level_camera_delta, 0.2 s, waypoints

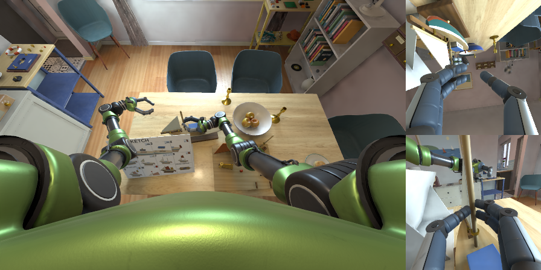R -116 757 421, -98 1 18, 18 0 98, 3, tips 0 -12 144, 12 9 146, -12 9 146. L -328 718 514, 93 35 6, 1 -20 98, 24, tips 0 21 145, 12 -20 146, -12 -19 146. Base. Head 0 66. Camera 1732, 0 91 41, 100 0 0

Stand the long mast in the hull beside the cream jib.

R499510500499500499497t500529483i500474486m500473485 L500500500500500500499t500500500i500500500m500500500 B500500500
